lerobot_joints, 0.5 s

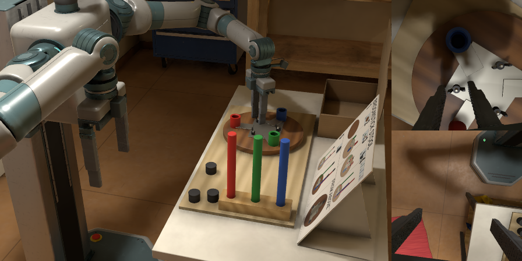R joints 100 81 -67 140 -63 109 -115, 331 -389 330, 0 0 -100, 2 100 0, 128. L joints 64 64 -76 111 76 -85 -96, 526 393 55, 0 0 -100, 62 -78 0, 42. Torso joints 661. Base. Camera 776 -1236 944, -25 83 -50, 96 27 -2
{"right_j1.pos": 99.6, "right_j2.pos": 81.1, "right_j3.pos": -66.7, "right_j4.pos": 139.9, "right_j5.pos": -63.1, "right_j6.pos": 108.8, "right_j7.pos": -114.9, "right_grip.pos": 100, "left_j1.pos": 64.3, "left_j2.pos": 64.1, "left_j3.pos": -75.8, "left_j4.pos": 110.8, "left_j5.pos": 76.4, "left_j6.pos": -85.5, "left_j7.pos": -95.7, "left_grip.pos": 33, "t1.pos": 661.1, "forward.pos": 0.0, "left.pos": 0.0, "turn_left.pos": 0.0}

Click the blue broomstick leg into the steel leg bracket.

{"right_j1.pos": 99.5, "right_j2.pos": 81.2, "right_j3.pos": -66.8, "right_j4.pos": 140.0, "right_j5.pos": -63.2, "right_j6.pos": 108.7, "right_j7.pos": -114.9, "right_grip.pos": 100, "left_j1.pos": 67.2, "left_j2.pos": 64.8, "left_j3.pos": -75.8, "left_j4.pos": 112.1, "left_j5.pos": 78.6, "left_j6.pos": -87.4, "left_j7.pos": -95.6, "left_grip.pos": 33, "t1.pos": 661.7, "forward.pos": 0.0, "left.pos": 0.0, "turn_left.pos": 0.0}
